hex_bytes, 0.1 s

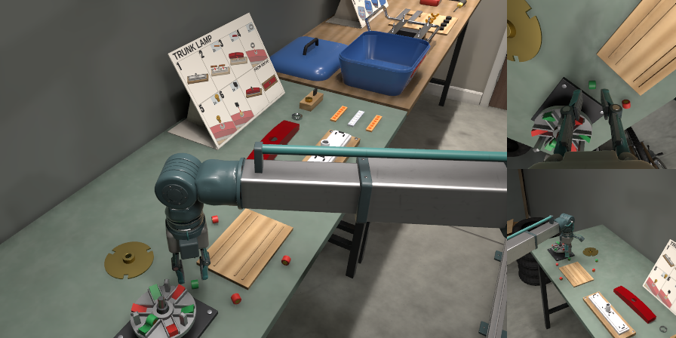R -120 668 558, 0 100 0, 98 0 21, 32. Base. Camera 721, 0 60 80, 100 0 0

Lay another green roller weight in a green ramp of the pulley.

807804809800800800AB3800800800
